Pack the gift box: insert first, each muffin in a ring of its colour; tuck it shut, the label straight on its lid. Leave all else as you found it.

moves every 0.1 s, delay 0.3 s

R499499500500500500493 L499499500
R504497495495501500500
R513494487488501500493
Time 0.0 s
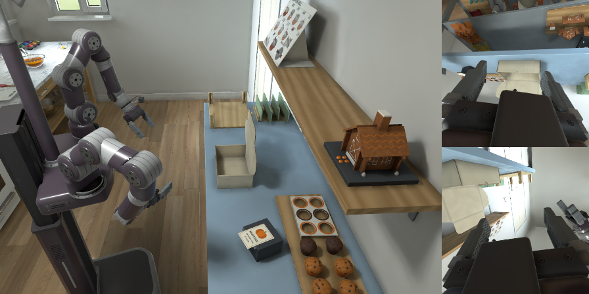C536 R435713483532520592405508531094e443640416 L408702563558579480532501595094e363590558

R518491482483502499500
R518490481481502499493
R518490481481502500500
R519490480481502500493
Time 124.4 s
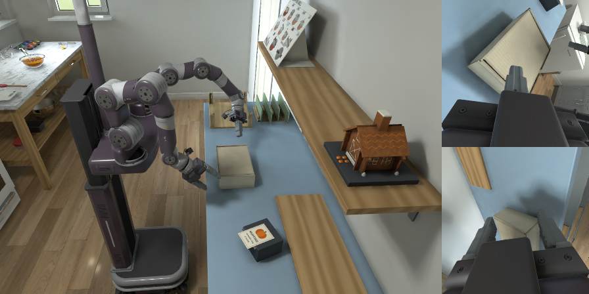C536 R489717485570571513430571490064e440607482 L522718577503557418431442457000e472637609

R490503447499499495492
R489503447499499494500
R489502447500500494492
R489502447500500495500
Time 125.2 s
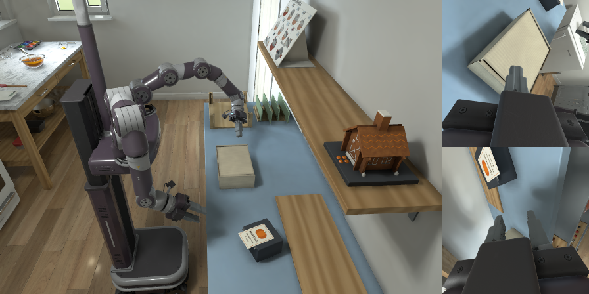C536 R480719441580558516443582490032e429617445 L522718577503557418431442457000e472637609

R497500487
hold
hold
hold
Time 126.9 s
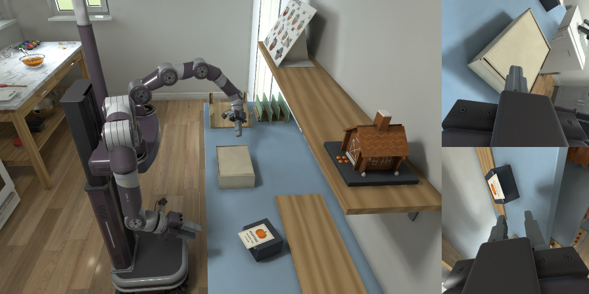C536 R479719424583553517448585489032e425623432 L521717578505557418432442456000e471637608

B509458551
B506471535
B503487516
R496496505500500499500
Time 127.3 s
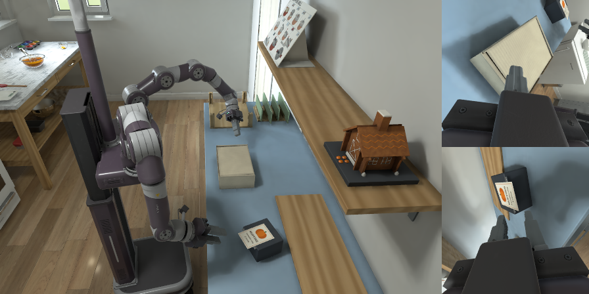C536 R503720420579554531450584481032e448623420 L520717579517558420440442445000e465637602

R496497503
hold
hold
hold
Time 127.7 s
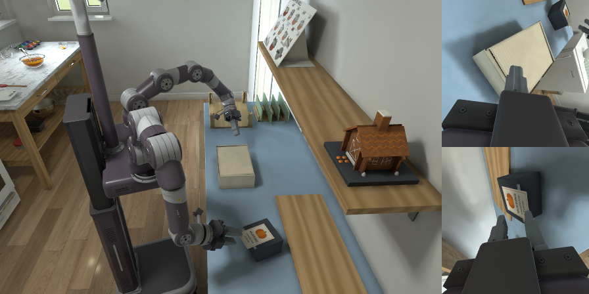C536 R513720421577553536452585478032e458623417 L519717581523558421443442441000e463637599

hold
hold
hold
R508515509
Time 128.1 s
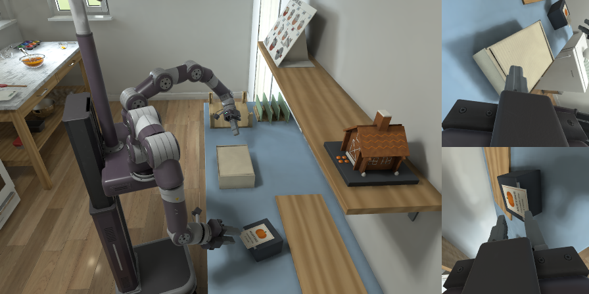C536 R512720421577553536452585478032e457623417 L519717580522558421443442441000e463637599

R517531515500500500497
R521532515
R520522512499500500500
R511510508
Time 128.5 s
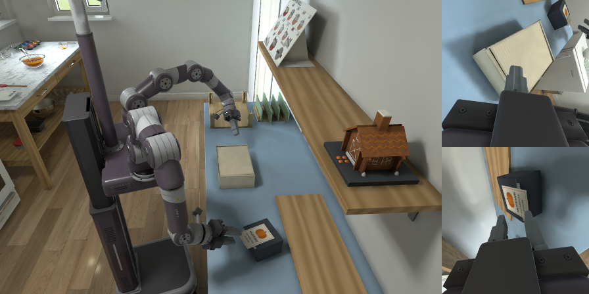C536 R515724423577553536452585478031e462629417 L518717581523558421443442441000e463637599

R502502504
hold
R499499500500500499471
hold
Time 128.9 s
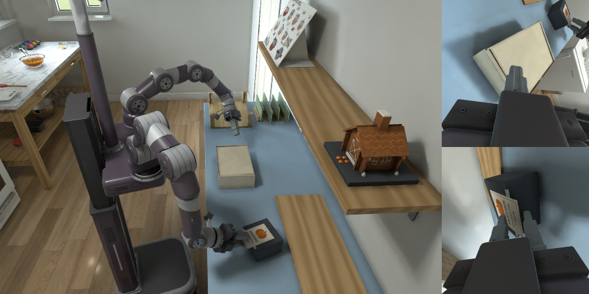C536 R522733427577553536452585477029e467635418 L519717580522558421443442441000e463637599

R499499500500500500500
hold
hold
hold
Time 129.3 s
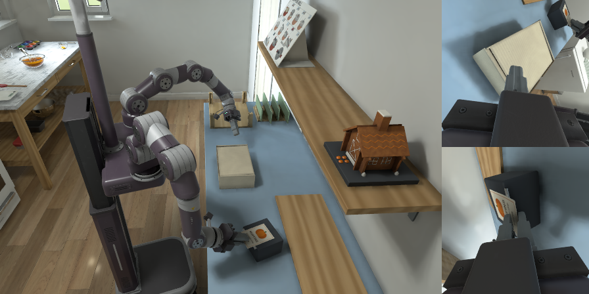C536 R522732427577552536453585478006e467635418 L519717580523558421443442441000e463637599

hold
hold
R503488502
R507471504
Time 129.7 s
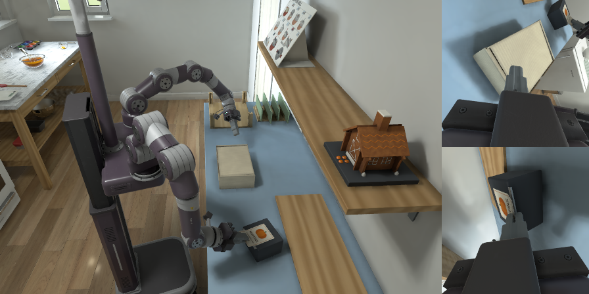C536 R522731427578551536454586478003e467635418 L518717581523558421443442441000e463637599

R507459504
R505457504
R499457504
R495461508
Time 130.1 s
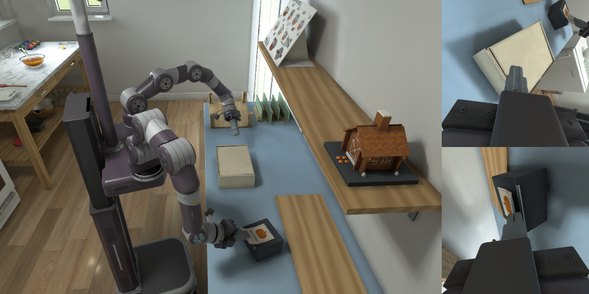C536 R523726428577553536452585477000e467628421 L519717580522558421443442441000e463637599

R493472522501502499500
R494484538501504499500
R494492549500504500500
R493497553500504500500e499492538 Le500500500
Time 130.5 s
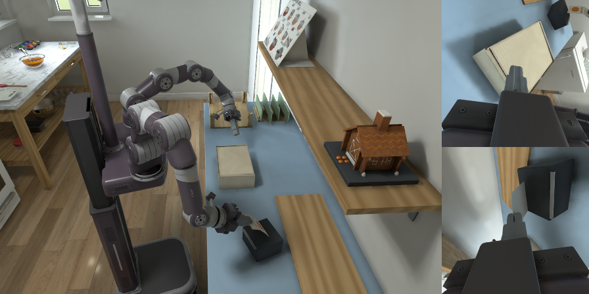C536 R524708430577553535452585477000e463613428 L519717580523558421443442441000e463637599

R492499555500505500500e500495539
R491499555500505500500e502495540
R491498554501505500500e507495541
R492499553501505499500e508498543
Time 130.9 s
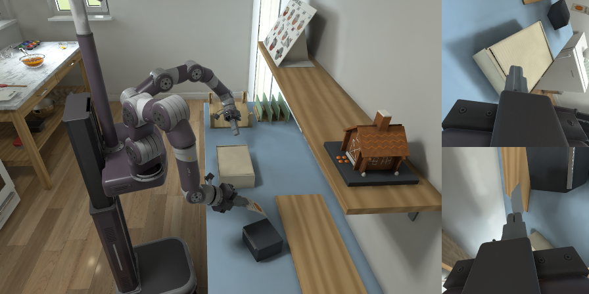C536 R522704449579553530450585481000e462607442 L519717581523558421443442441000e463637599

R493499553500505499500e509499549
R492500554500505500500e508500554 Le501502500
R492501554500504500500
R492502554500504500500
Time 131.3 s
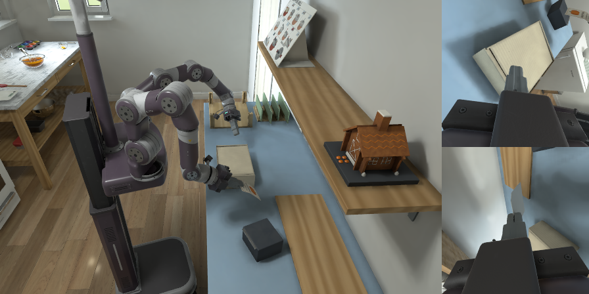C536 R518704473581553524449585485000e464605460 L519717581523558421443442441000e463637599

R492502554501504499500
R491502555501504499500
R491502554500504500500 L499499499
R491502555500504500500
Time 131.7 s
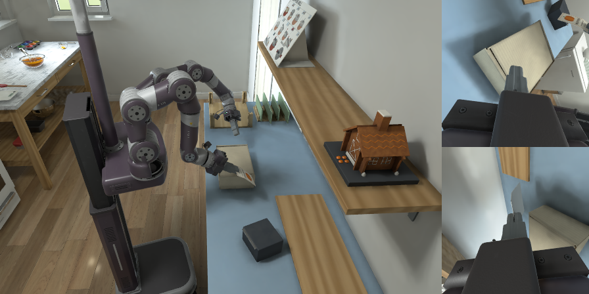C536 R516705495583553517448585488000e464605484 L519717581523558421443442441000e463637599

R492503554501504500500
R492503553501504501500
R491503553500504501500
R491503549500503500500
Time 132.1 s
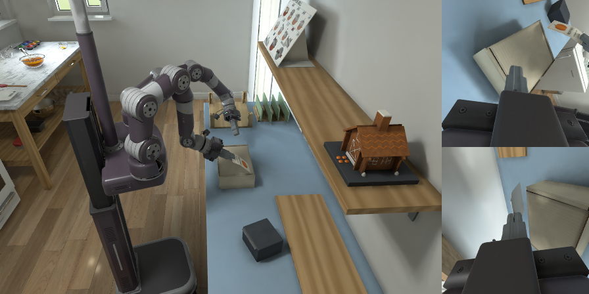C536 R512706519584553512448585492000e456608504 L519717581523558421443442441000e463637599

R494502530
R498500509501500500500
hold
hold
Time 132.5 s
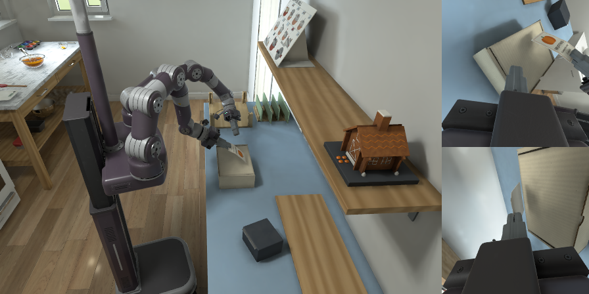C536 R509708542585553506447585495000e450612518 L519717581523558421443442441000e463637599

hold
hold
R500498499
R501498498
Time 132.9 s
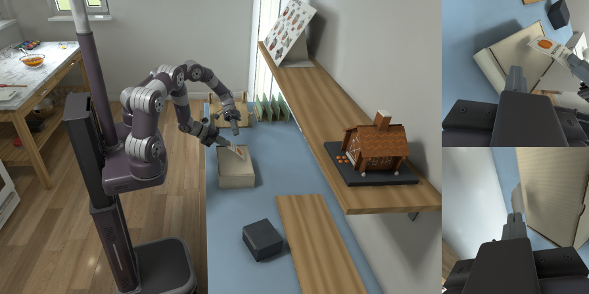C536 R509708545585553506447585496000e450613519 L519717581523558421443442441000e463636599

hold
hold
hold
hold
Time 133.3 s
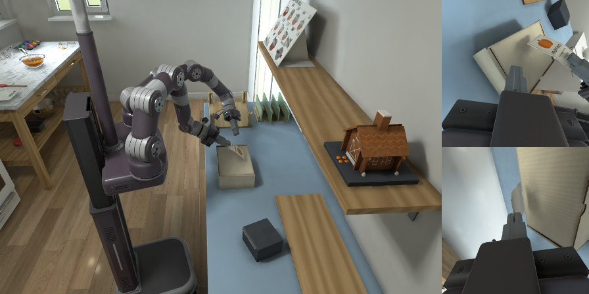C536 R509708545585553507447585496000e450612519 L518717581523557421443442441000e463637599

R497514502500501497500 L502501481
R495528504500501495500 L504502462
R494530502501500495500 L505503455
R492527500501500496500 L505504456
